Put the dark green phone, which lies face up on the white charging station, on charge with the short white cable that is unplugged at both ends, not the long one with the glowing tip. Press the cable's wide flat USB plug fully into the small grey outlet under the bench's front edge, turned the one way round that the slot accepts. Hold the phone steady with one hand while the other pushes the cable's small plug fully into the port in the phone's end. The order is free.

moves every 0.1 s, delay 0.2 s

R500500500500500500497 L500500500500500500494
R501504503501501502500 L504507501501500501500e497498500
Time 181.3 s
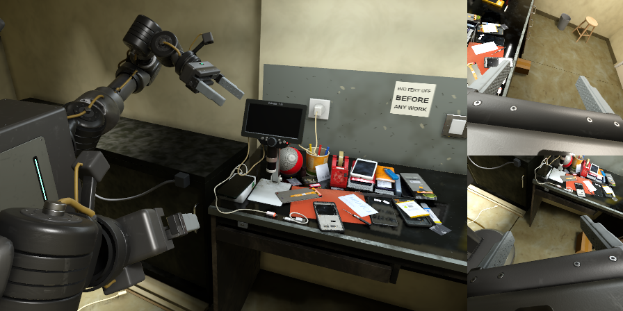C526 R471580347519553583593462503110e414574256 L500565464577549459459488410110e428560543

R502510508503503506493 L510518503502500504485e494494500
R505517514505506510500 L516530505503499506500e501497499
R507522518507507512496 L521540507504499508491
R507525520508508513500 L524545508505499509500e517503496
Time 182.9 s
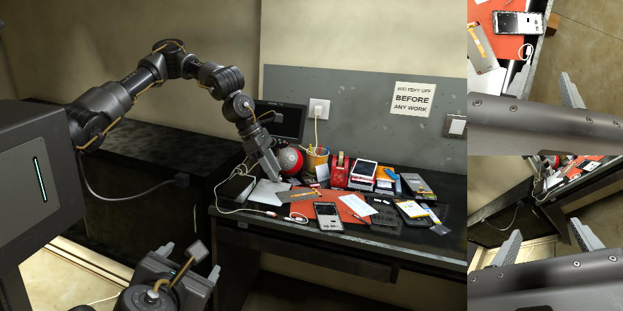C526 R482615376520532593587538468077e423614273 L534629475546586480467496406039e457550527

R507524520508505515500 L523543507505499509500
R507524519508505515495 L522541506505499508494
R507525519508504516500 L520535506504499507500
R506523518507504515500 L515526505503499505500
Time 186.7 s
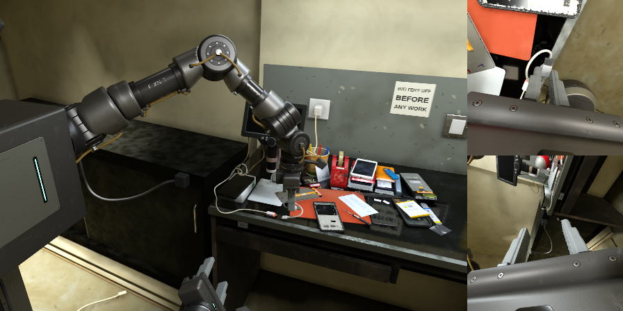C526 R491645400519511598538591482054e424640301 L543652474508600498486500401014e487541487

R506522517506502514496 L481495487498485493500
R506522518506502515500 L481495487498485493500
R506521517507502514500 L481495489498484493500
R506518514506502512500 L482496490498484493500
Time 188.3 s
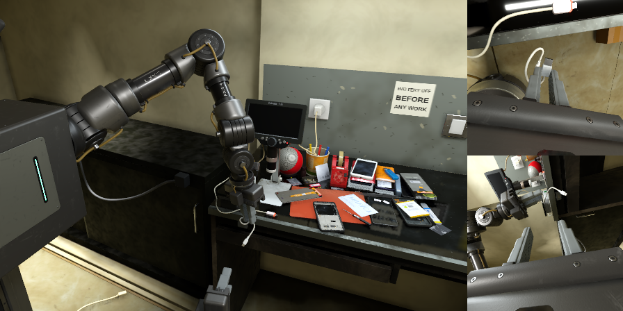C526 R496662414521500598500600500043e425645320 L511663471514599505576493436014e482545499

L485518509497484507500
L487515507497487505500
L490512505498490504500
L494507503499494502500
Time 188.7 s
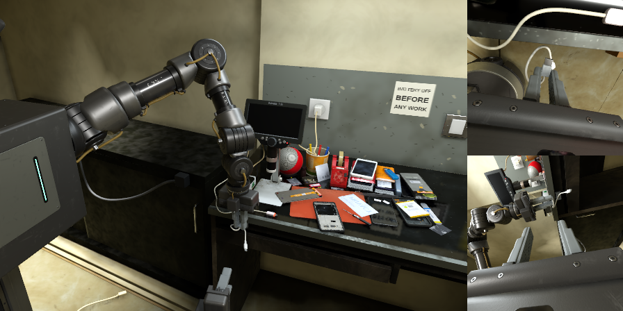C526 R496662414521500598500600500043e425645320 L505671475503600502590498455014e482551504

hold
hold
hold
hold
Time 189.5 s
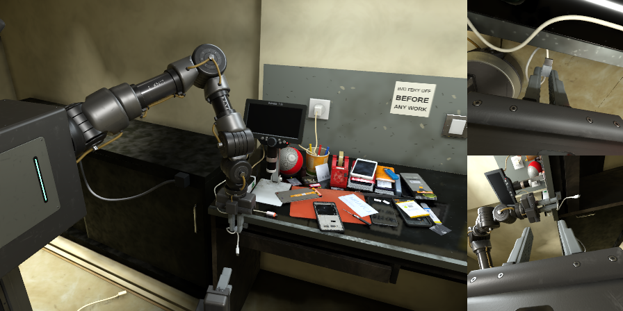C526 R496662414521500598500600500043e425645320 L503673476500600501593500462014e482553505

hold
hold
hold
hold
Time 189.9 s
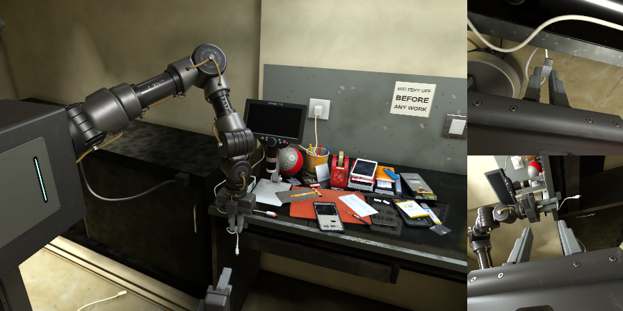C526 R496662414521500598500600500043e425645320 L503673476500600501592500462014e482553505

hold
hold
hold
hold
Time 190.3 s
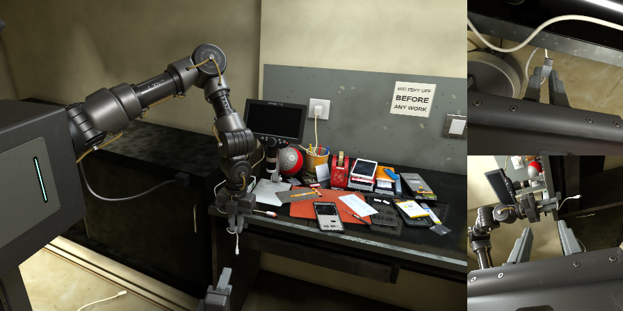C526 R496662414521500598500600500043e425645320 L503673476500600501592500462014e482553505

L502505504499500500500
L505510507
L505509509499499500500
L505505509
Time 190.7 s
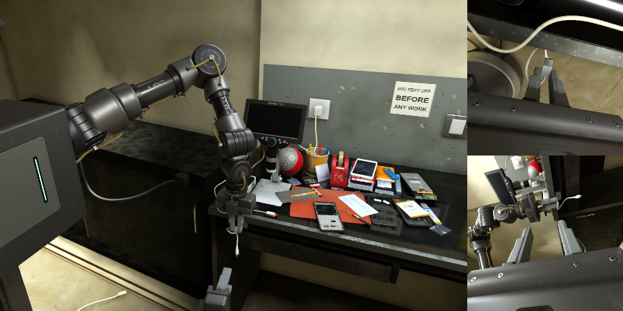C526 R496662414521500598500600500043e425645320 L503675477500600500592500462014e482555505

L504501509
L503500509
L503500508
L503500508
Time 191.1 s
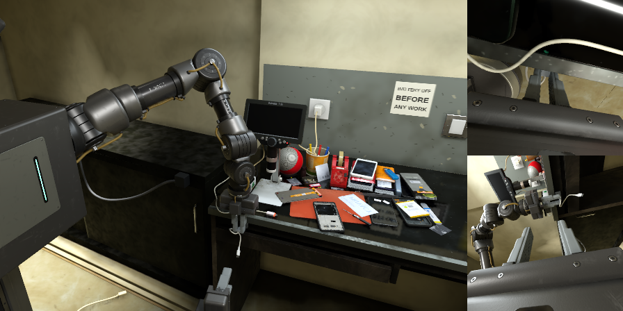C526 R496662414521500598500600500043e425645320 L506677481500600499593499463014e481556508

L503499508
L503500508
L503501509
L503501508
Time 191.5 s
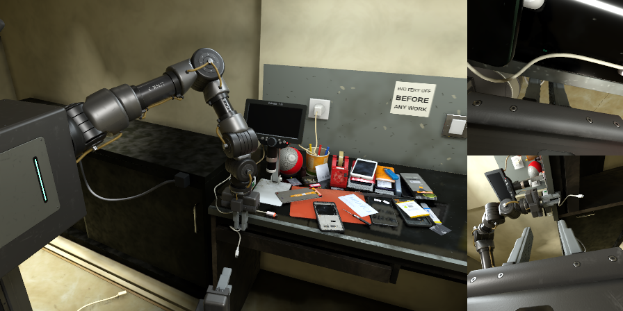C526 R496662414521500598500600500043e425645320 L506677483500600498593499462014e480556509

hold
L503501508502499499500
hold
hold
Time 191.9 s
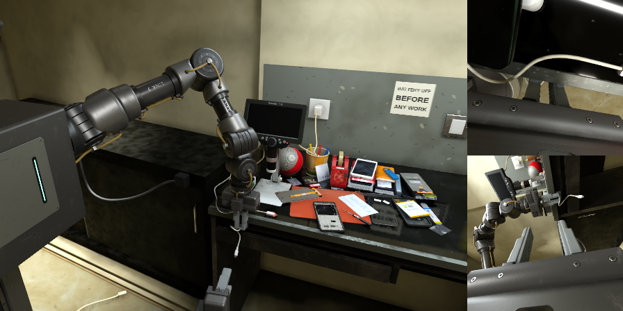C526 R496662413521500598500600500043e425645320 L506677483500600498592499462014e480556509

L502501506
L501501503
L500501501
L499501499
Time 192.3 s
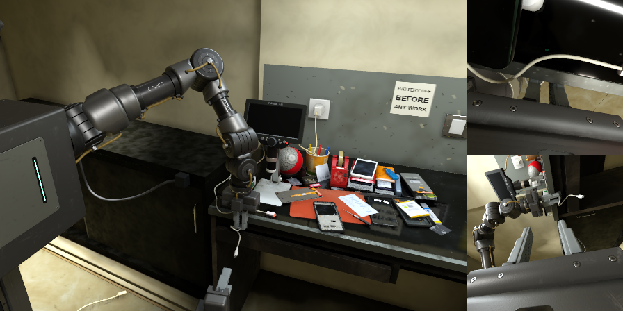C526 R496662414521500598500600500043e425645320 L506677483500600498593499462014e480556509

L499501499
hold
L499501498
hold
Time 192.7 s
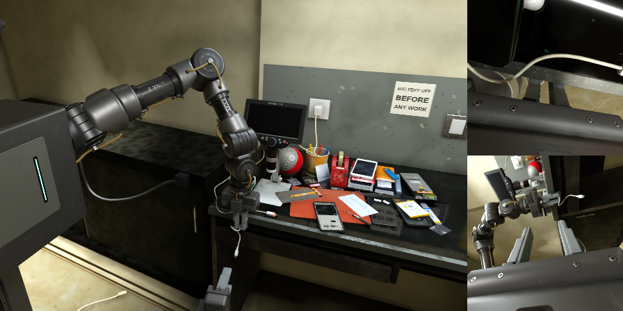C526 R496662414521500598500600500043e425645320 L506677483501600499593499462014e480556509

hold
L499501498500500500511
hold
hold
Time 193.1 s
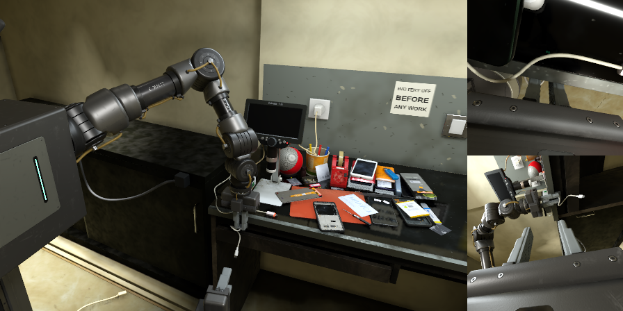C526 R496662414521500598500600500043e425645320 L506677483501600500593499462014e480556508

L499500500
L499497500
L499491498
L498482497500500500504
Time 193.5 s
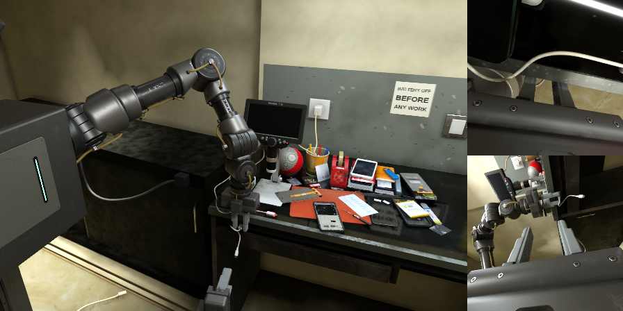C526 R496662414521500598500600500043e425645320 L506677483501600500593499462025e480556508

L497469496
L496459499501500500517
L492456510504501499500
L489459524508503497528
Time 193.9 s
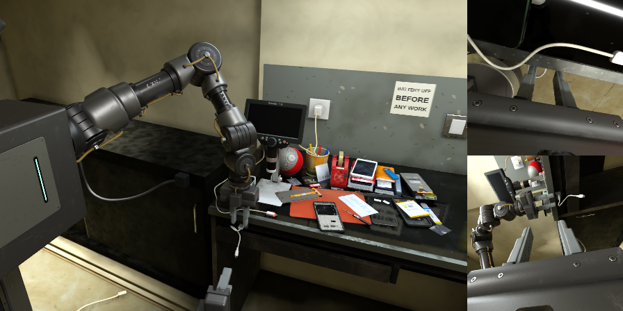C526 R496662414521500598500600500043e425645320 L505667481501600500593499462036e475548510

L485471538512506495500e475475509
L485483545514507495526
L487489542513506495500
L490493531511504496500
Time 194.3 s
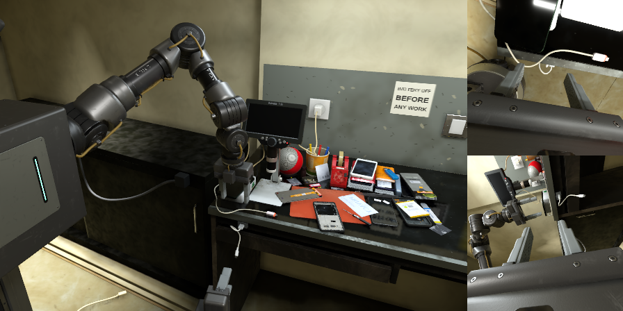C526 R496662414521500598500600500043e425645320 L500651494507599513590499457078e464537515

L495496516
hold
L500500500
hold
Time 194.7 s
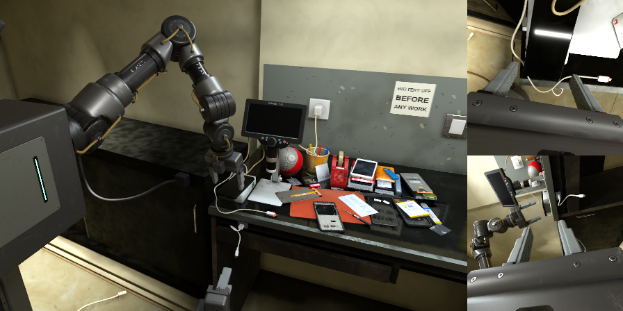C526 R496662414521500598500600500043e425645320 L497649504513596524588500452086e461535517

L500503501
L501513505501500500500
L502521507
L503520506
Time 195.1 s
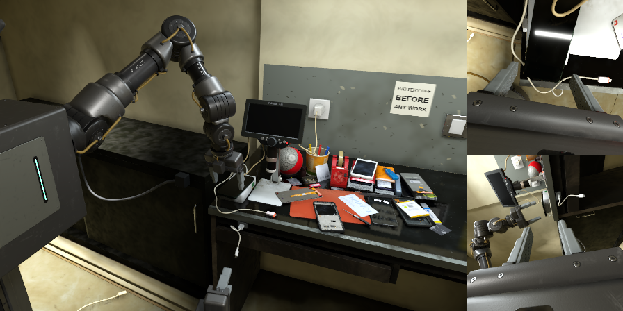C526 R496662414521500598500600500043e425645320 L497649505513596524588500452086e461536517

L502514504
hold
L500500500500499499500
L500499500500499499460
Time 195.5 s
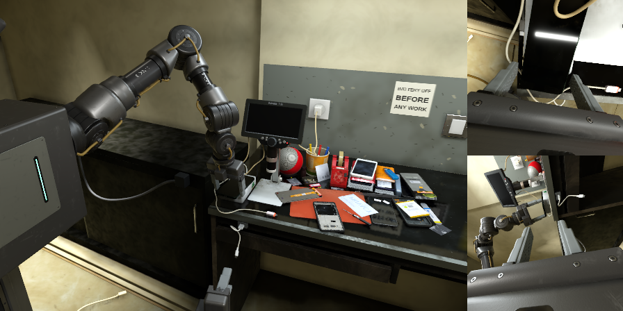C526 R496662414521500598500600500043e425645320 L498658507513596525588501452086e464542519

L499500500500500500460
L500500500500500500460
L500500500500500500460
L500500500500500500490
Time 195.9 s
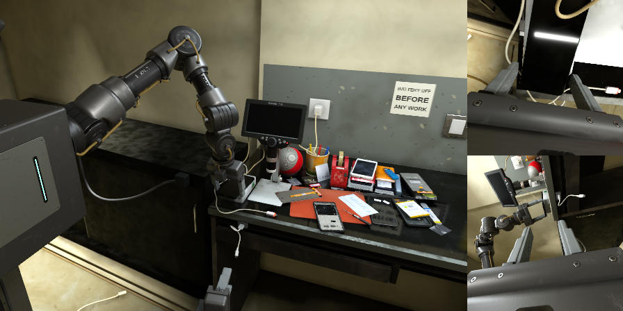C526 R496662414521500598500600500043e425645320 L498658507513596525588500453075e464542519

L500500500500500500490
L500500500500500500490
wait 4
R499499495 L500493495500502500500
R499499491 L500487490500504500500
R499499493 L500488483500510500500
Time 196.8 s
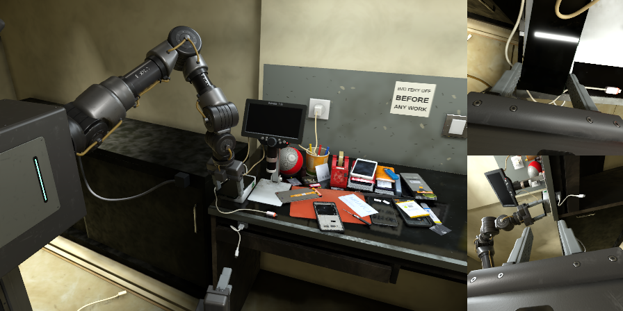C526 R496662413521500598500600500043e425645319 L498657507513596524588500452074e464542519

L501494477501516500500
R500499500 L501498474501518500500
R500500500 L502499474500519500500
L502499474500519500500
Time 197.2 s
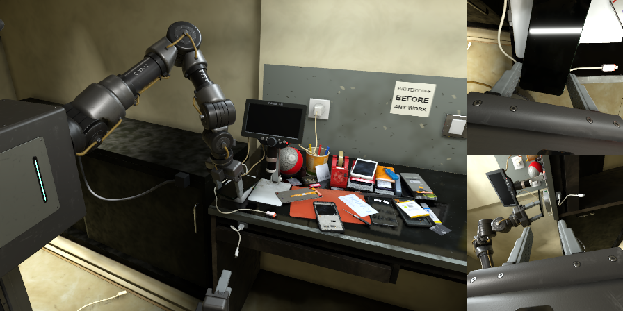C526 R496662411521500598500600500043e424645318 L498654498518596522576501435074e466539515

L501499475500518499500
L501499476500519499500
L502500478500519500500
L502500480500518500500
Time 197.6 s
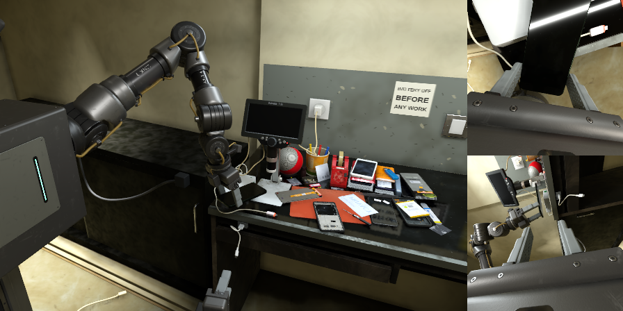C526 R496662411521500598500600500043e424645318 L499654487524596515554500416074e469539513

L501501483500518500500
L501501484499519500500
L501501485500519500500
L501501486500518499500
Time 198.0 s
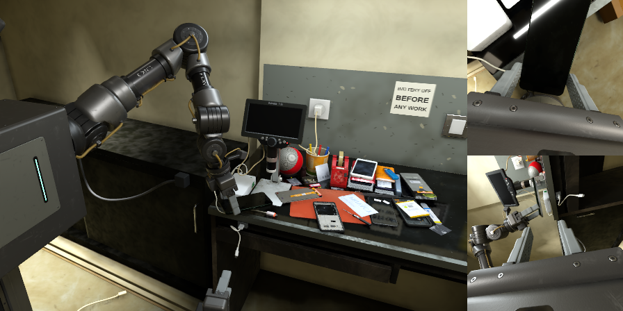C526 R496662411521500598500600500043e424645318 L500654479526596508528500404074e470541513

L501501485500518499500e501503501
L501501485500518500500
L501501486500518500500
L501501485500519500500
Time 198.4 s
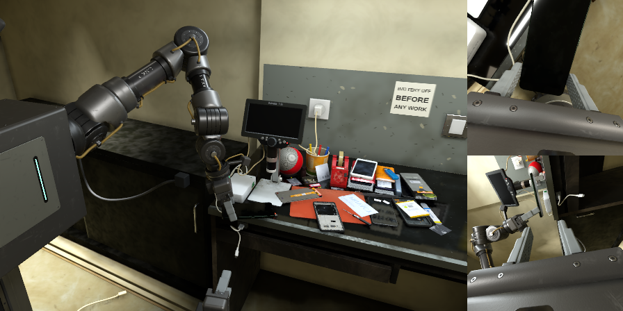C526 R496662411521500598500600500043e424645318 L500655472528596500500500400074e470542513

L500501485500519500500
L500501485499519500500
L501500486499518499500
L501501486500518499500
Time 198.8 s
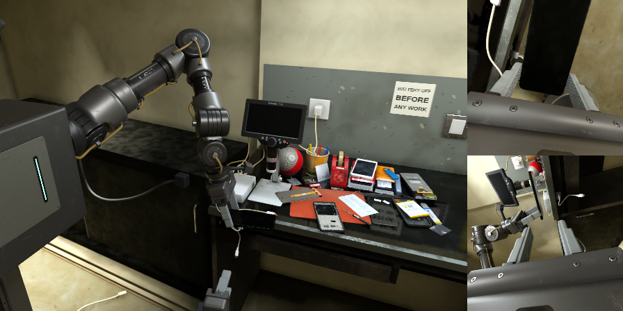C526 R496662411521500598500600500043e424645318 L500656466526596492471500404074e471545514

L500501486500518500500
L500501486500519500500
L500501486500518499500
L499502487499518500500
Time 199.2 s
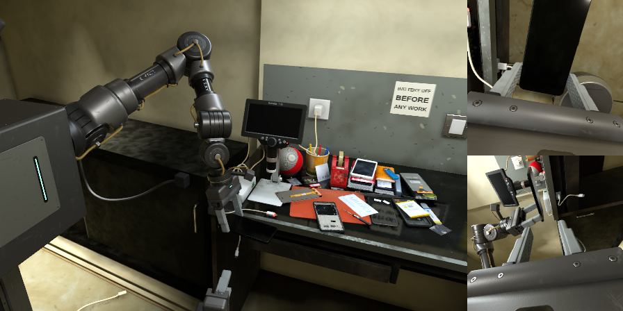C526 R496662411521500598500600500043e424645318 L501657460523596485445500416074e472546513

L498502488499519500500
L497503490500519500500
L497503491500518499500
L497503490499518500500
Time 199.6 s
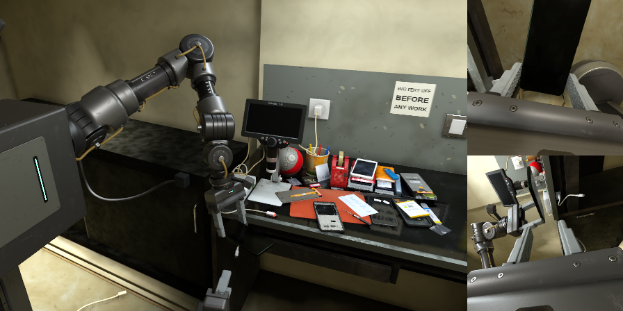C526 R496662411521500598500600500043e424645318 L500658455518596479424500436074e474548512

L497503491499518500500
L497503492500518499500
L496503491500519500500
L496503491499518500500
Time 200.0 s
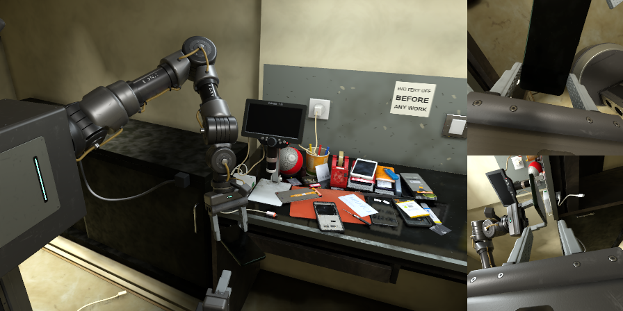C526 R496662411521500598500600500043e424645318 L498660451511596475409500459074e476549510

L497503492499518500500
L497503493500515500500
L498502494500511500500
L499500497499506500500
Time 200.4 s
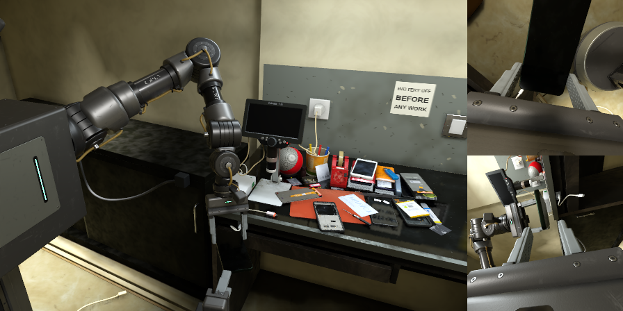C526 R496662411521500598500600500043e424645318 L497662447504596473401500485074e479549506

hold
hold
L499500500500500500500
R501500501500501500497
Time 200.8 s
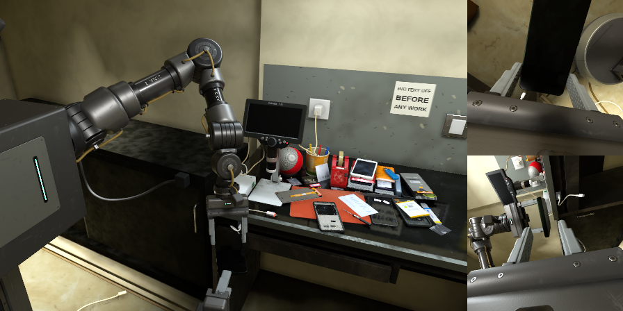C526 R496662411521500598500600500043e424645318 L497662447502596472400500490074e480549506

R503500508500504500500 L500499499
R504500516500508500500
R506499520500510501496
R506499520500510501492
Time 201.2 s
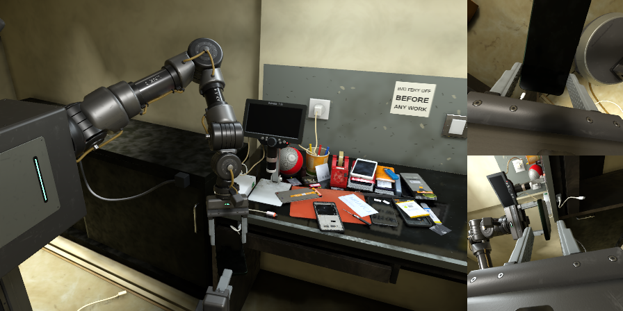C526 R497662415527500596500600500040e422648320 L497662446502596472400500490074e480549506

R506500519500510500500
R505500518500509500500
R503500511
R501499503500502500500
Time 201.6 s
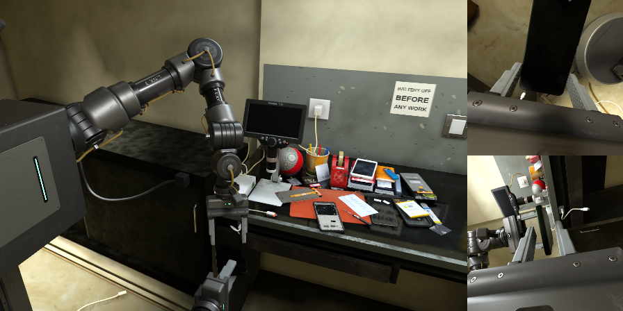C526 R500662423540500591499600500032e418653328 L497662446502596472400500490074e480549506

hold
R500500499500500500468
hold
hold
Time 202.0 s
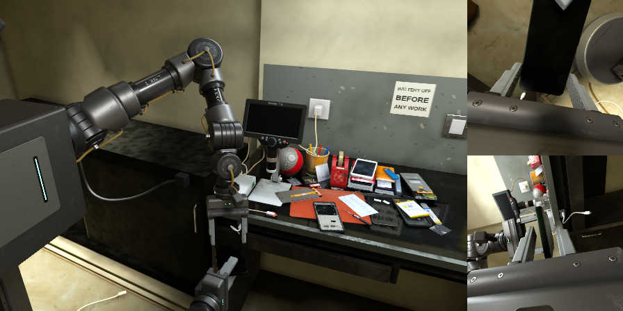C526 R500662424542500591499600500032e417653329 L497662446502596472400500490074e480549506

hold
hold
hold
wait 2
L500500500500500500518
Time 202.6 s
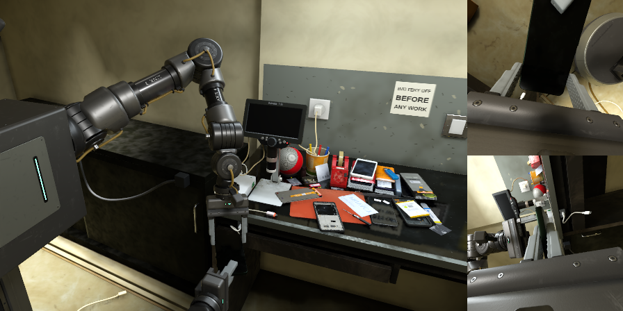C526 R500662424542500591499600500008e417653329 L497662446502596472400499490074e480549506

hold
hold
hold
L499494500
L499486501500500499500
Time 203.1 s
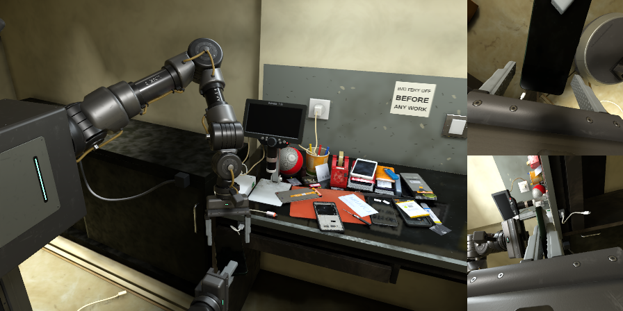C526 R500662424542501591499600499008e417653329 L497662446502596472400499490092e480549506

L500483508499499496489
L502486518498497490500
R500500501500500502500 L503492525496495486479
R501501501499500506500 L503497527495495485500e456529549
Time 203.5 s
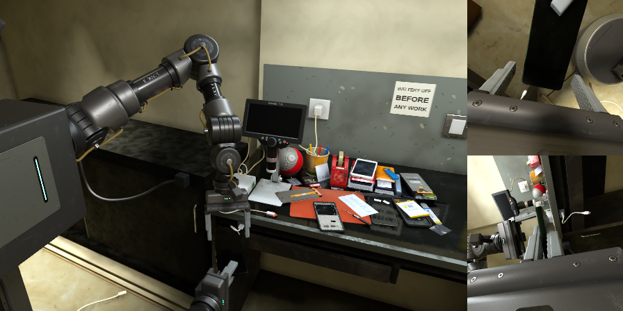C526 R500662424542501591499600500008e417653329 L497657449507595471401504489084e473548514

R502501501499500509500 L503500526496495485488e457527541
R502501499499501511500 L502501522497496486500e464514527
R503502498500501513500 L501501520498496487492e473498515
R503502499500500515500 L498505522501497487500e481493508
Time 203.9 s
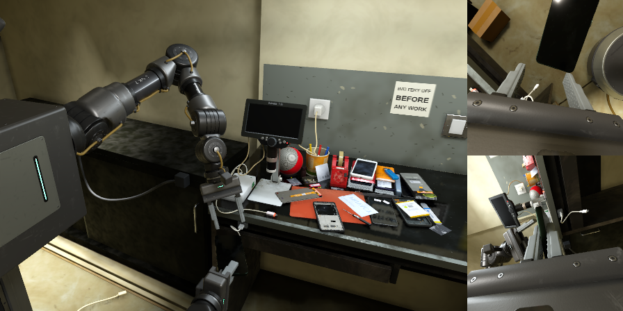C526 R501663425542506591489599498008e418652329 L498656460530589466405525481059e455558532

R503502500499500516500 L494511525506498486500
R503503501498500517500 L489517522511500488500
R503503501498500517500 L485520515515502492500
R503502499499500517500 L484520508517503495500
